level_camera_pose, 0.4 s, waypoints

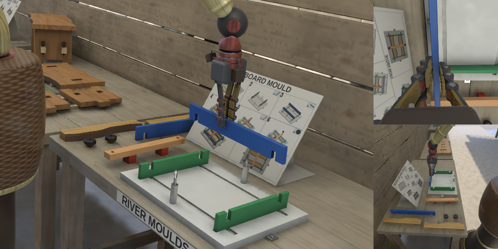R 155 442 1372, 6 100 6, -78 8 -63, 12. Base. Camera 1464, 3 32 95, 99 -10 0
R539611593506600506422508437012 B500500500

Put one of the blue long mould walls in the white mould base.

R536621589507600506423509437000
